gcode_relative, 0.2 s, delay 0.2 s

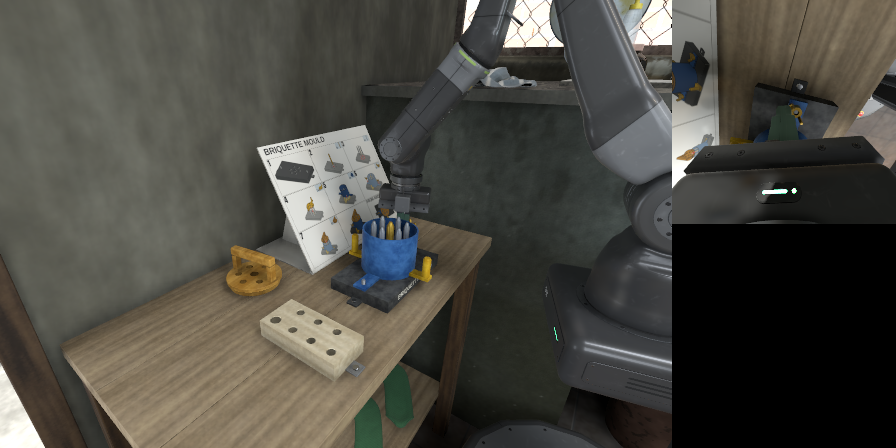R 477 -133 56, 0 0 -100, -100 -8 0, 0. Camera 333 614 418, 35 -84 -41, -92 -39 0

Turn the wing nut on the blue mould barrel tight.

G91 G1 X-0.2 Y0.2 Z9.2 A0.0 B0.0 C0.0 S16.0
